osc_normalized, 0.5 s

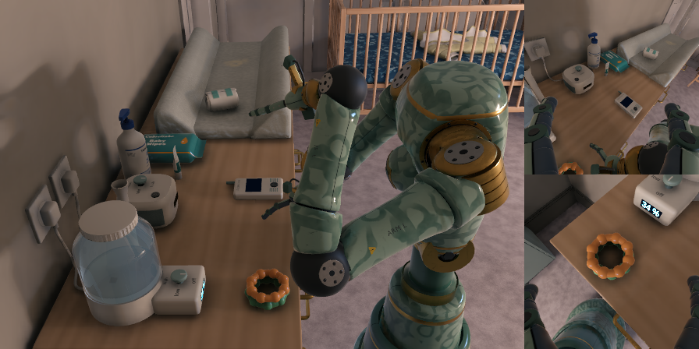R 321 73 981, 44 48 -76, 73 -68 -1, 83, tips 0 -62 88, 0 62 89. L 336 40 1240, 55 -71 -44, -75 -65 10, 83, tips 0 50 96, 0 -49 97. Camera 323 811 1602, 5 -83 -55, -100 -3 -3

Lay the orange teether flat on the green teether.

done
